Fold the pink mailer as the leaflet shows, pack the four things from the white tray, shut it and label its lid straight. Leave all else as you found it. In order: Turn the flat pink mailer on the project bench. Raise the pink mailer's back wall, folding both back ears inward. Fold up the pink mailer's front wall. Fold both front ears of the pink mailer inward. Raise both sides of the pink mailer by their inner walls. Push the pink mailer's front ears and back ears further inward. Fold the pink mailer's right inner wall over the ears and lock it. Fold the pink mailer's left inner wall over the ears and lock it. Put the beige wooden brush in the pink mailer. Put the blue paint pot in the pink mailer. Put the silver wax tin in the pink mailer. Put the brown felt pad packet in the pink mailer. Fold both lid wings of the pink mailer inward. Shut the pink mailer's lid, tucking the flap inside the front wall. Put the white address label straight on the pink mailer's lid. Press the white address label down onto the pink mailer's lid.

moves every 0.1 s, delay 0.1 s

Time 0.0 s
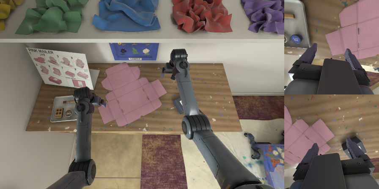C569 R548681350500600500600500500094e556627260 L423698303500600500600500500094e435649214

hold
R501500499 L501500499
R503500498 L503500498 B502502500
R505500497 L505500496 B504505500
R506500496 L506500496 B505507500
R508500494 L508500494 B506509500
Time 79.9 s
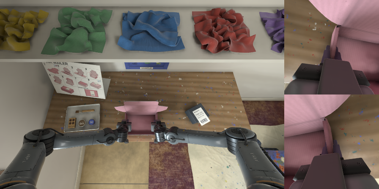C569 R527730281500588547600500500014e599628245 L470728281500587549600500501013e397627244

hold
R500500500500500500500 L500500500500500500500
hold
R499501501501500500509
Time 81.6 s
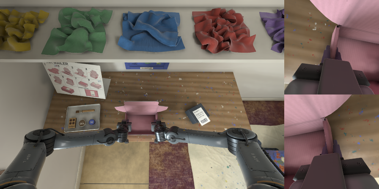C569 R527730281500589546600500500014e600628245 L470729281500587549600500501013e398628243

L500515500
hold
hold
L500512501
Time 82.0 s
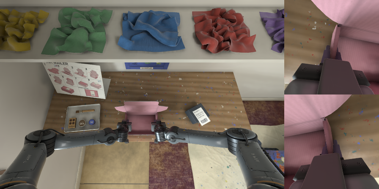C569 R527730281500589546600500500014e600628245 L470730281500588548600500501013e398628243

hold
hold
hold
R499507502503500500500 L500512501503501500509
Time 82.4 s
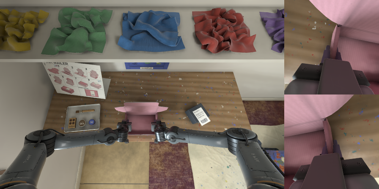C569 R527730281500589546600500500014e600628245 L470730281500588548600500501013e398628243

R500512504505500500500
R500513503505500500500
R500512503
hold
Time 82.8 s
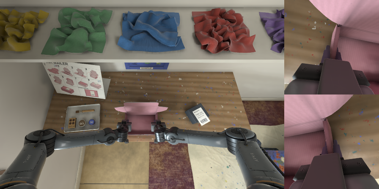C569 R527730281500588548600500500014e599628245 L470730281500588548600500501014e398628243

hold
R500513503 L500513501
R500514503 L500514501
L500515501503500500509
hold
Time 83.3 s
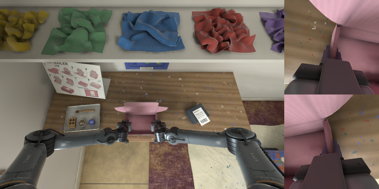C569 R527730281500588548600500500014e599628245 L470730281500588548600500501014e398628243

hold
hold
hold
hold
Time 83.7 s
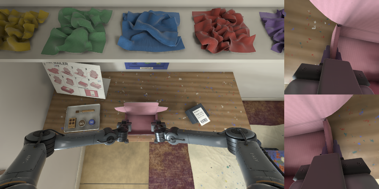C569 R527730281500588548600500500014e600628245 L470730281500588547600499501014e398628243

hold
R500514503
hold
hold
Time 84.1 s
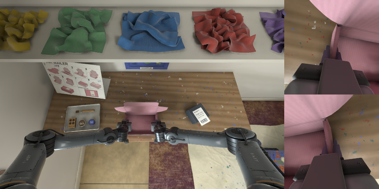C569 R527730281500588548600500500014e600628245 L470730281500588547600499501014e398628243

hold
hold
hold
hold
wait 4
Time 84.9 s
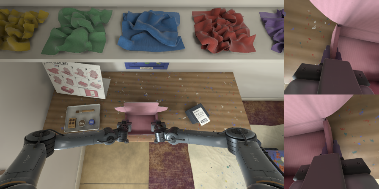C569 R527730281500588548600500500014e600628245 L470730281500588547600499501014e398628242

hold
hold
hold
hold
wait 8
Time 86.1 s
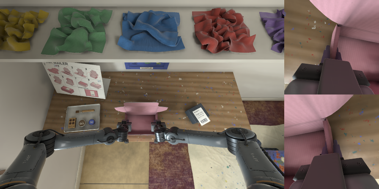C569 R527730281500588548600500500014e600628245 L470730281500588547600499501014e398628242

hold
hold
hold
R500514503504500500510 L499514502504500500510
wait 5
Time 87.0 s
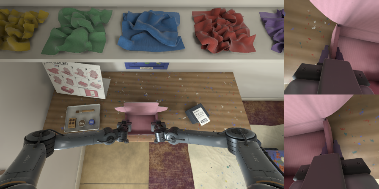C569 R527730281499588547600500501023e600628245 L470730281501588547600499501024e397628242

R501513503505501499505 L498513502504500501505
R501507503504501499500 L498498500503500502500
R501498501503501499500 L498477497501500502511e491492502
R501491501503501499500 L500462495498500501500e483490495
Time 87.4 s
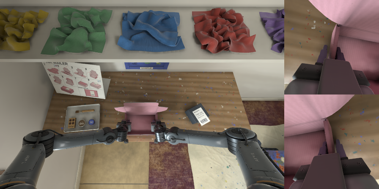C569 R527729281499588547600501501029e600627245 L470728280500589546600499500036e395627242

R499486500502500499500 L498461495495499500500e482494485
R500483499500500500500 L497465492493500500500
R501483498499501500511 L497467492492501500500
R501479495497501500500e511497493 L492475493494511503500
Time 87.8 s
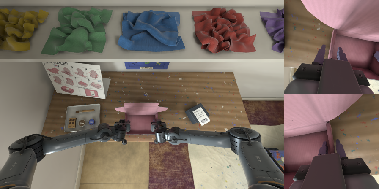C569 R527723281500588548600500500029e604626244 L469711277501593538600499500040e389628232

R499471493494500500500e513501484 L485485493496523505500
R501467493492500500500e513506473 L478492494497530506500
R506468491492500500531e509512465 L474496493498533506500
R517474490494500500500 L470500495498533506500
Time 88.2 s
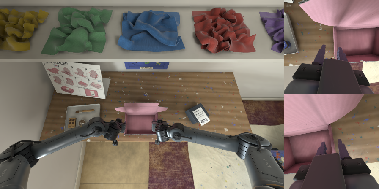C569 R527710277499592539600501500047e609628233 L462704274506595531593505465040e380620232

R527480490495500499500 L465503500497533506500
R533485491496500499500 L457507511496529506500
R534488490497500500500 L446510520494524506500
R534488490498500500500 L440512525494522505500
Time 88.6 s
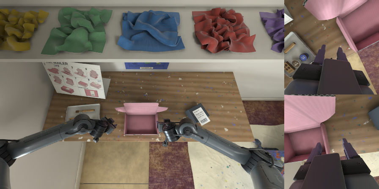C569 R539701273500594533600500500070e617627222 L444706276510597522567510426040e371608232

R534488491498500500500 L438513528494520505500
R533489490497500500500 L435513528494519506500
R533489491e523475494 L436512529494519505500e501488513
R528491492498500499500e521475495 L436512527495519505500
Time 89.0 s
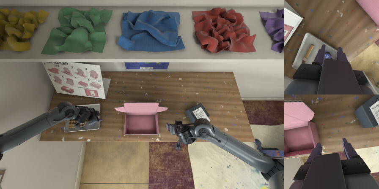C569 R552696269499595530600501501070e625620217 L420710287508599511544507410040e369603234

R525492493498500500500e517477494 L436512527495519506500
R519493494e514480493 L446510522495517505500
R516495495499500500500e510484496 L459508518496513504500
R509497497e504490498 L475505511498507503500
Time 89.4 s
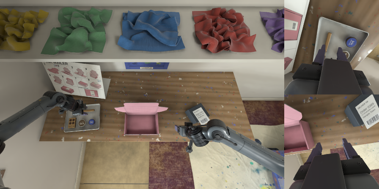C569 R564691266500596528600500500070e633609215 L393715298503600502517501401040e371600241

hold
hold
hold
hold
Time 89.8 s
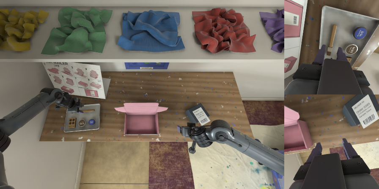C569 R566691265500596527600500501070e635607214 L387716301500600500510500401040e373601244

L499512500
L498523500
L500528499
L499527500
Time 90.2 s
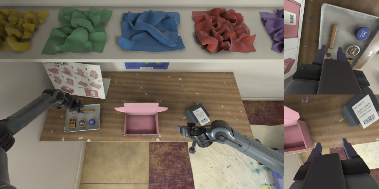C569 R566691265500596527600500501070e635606214 L387723301500600500511500401040e377605246

L499523500
L500517499500501500460
L500509500
L500503500
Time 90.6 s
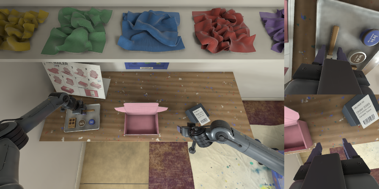C569 R566691265500596527600500501070e635606214 L386732300500600500510500400040e382610248

hold
L500500500
hold
hold
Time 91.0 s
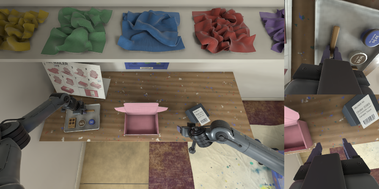C569 R566691265500596527600500501070e635606214 L386732301500600500510500400015e382610248

hold
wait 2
L500482500
L503464499
L515459493
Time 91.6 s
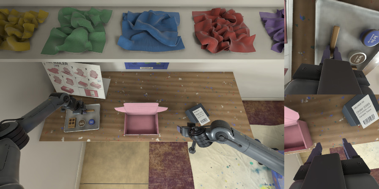C569 R566691265500596527600500501070e635606214 L387729301500600500510500400014e380608247

L535465485
L550476480500501500500
L556485478500502500500
L559490475499502499500
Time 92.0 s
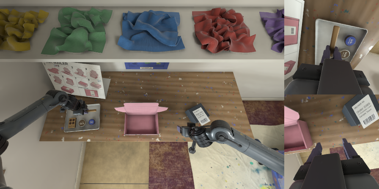C569 R566691265500596527600500501070e635606214 L403713294500600501509501400014e372602241

L560491475499502499500e508507507
L560490476
L560490477500501500500
L560491476500502500500
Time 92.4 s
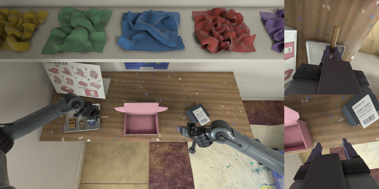C569 R566691265500596527600500501070e635606214 L426709285501600500507500400014e375604244

L560491476
L559491478499502500500
L560493480e539513528
L562497485500502500500e547502539
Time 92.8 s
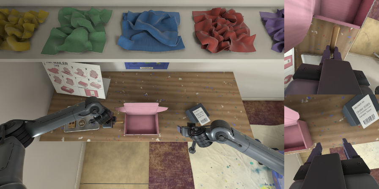C569 R566691265500596527600500501070e635606214 L456704273501600500504500400014e391614254

L563500489e556496542
L564502491500501500500e562494539
L562505491e562500527
L553517492500501500500e554511509
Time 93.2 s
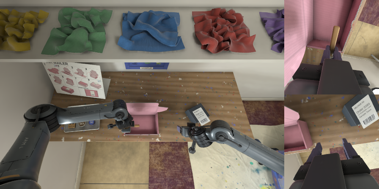C569 R566691265500596527600500501070e635607214 L481705269500600500502500400014e410612268

L541532493e543518496
L523546496e526524486
L507551499
L498543500
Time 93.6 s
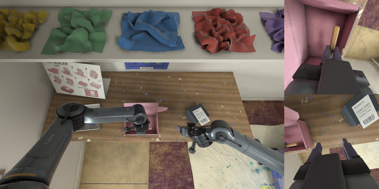C569 R566691265500596527600500501070e635607214 L499717266500600500501500400014e430619268

L498530501
L499516500
hold
hold
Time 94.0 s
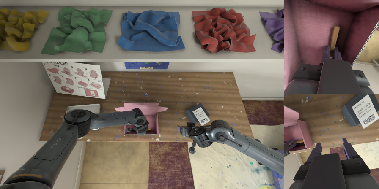C569 R566691265500596527600500501070e635606214 L499731266500600500501500400014e433624263

hold
L500500500500501500513
hold
hold
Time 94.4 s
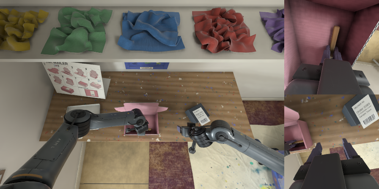C569 R566691265500596527600500501070e635606214 L499731266500600501500501400014e433624263

hold
hold
hold
L500497500
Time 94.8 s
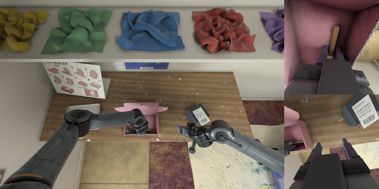C569 R566691265500596527600500501070e635606214 L499731266500600501500501400027e433624263

L500480500
L499461501
L496447502
L489443502499501500527e483475518
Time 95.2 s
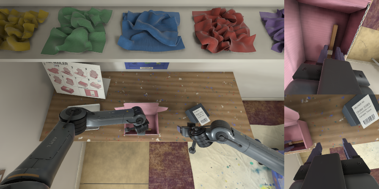C569 R566691265500596527600500501070e635606214 L498720266501600501500501400027e430622265

L468459504499507500500e468471515
L446479508500513501500
L434492508500516501500
L434497508500516500500
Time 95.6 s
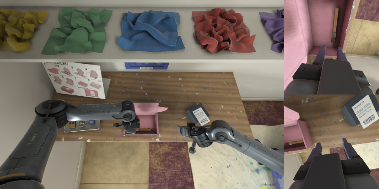C569 R566691265499596527600500501070e635606214 L478704269500600500484501401053e409609269

L434500509500515500500
L434503508499515500500e448476479
L435507508500514500500
L436512509500513500500
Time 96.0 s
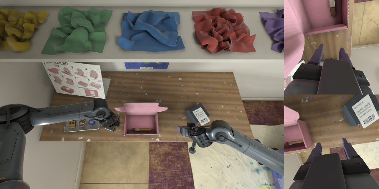C569 R566691265499596527600500501070e635606214 L449706273501600500462500408054e385599259

L437515508500513500500
L437516509500513500500
L437515508500513500500e477486478
L441514507501512500500e482487482
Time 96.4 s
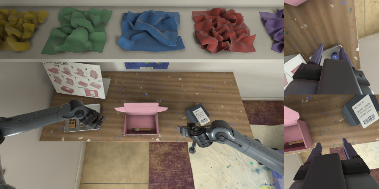C569 R566691265499596527600500501070e635606214 L424712276501600500447500415054e374595250

L451512507501510500500
L464509505500507500500
L482505502500504500500
L494501501
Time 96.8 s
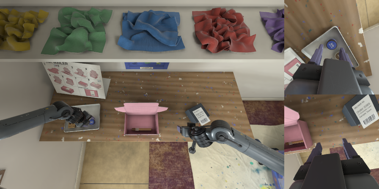C569 R566691265500596527600500501070e635606214 L405716278501600500436500423054e368591244

L500500500
hold
hold
hold
L500511501500496501505
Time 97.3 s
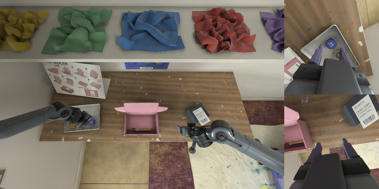C569 R566691265500596527600500501070e635606214 L405716278501600500435501424054e368591243

L500522501500492501500
L502527500500494500500
L500526500500497500500
L500522500
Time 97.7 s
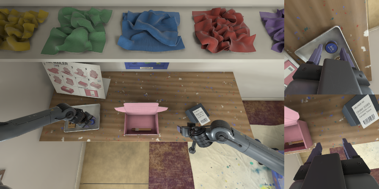C569 R566691265500596527600500501070e635606214 L405727279500600500442500418059e373598246

L500516500500499500460
L500508500500500500460
L500503500500500500460
hold
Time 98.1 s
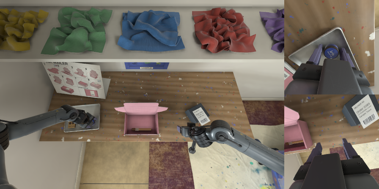C569 R566691265500596527600500501070e635606214 L405731279500600500442500418059e375600247

L500500500500500500460
L500499500500500500490
L500499500500500500490
L499500500500500500490
hold
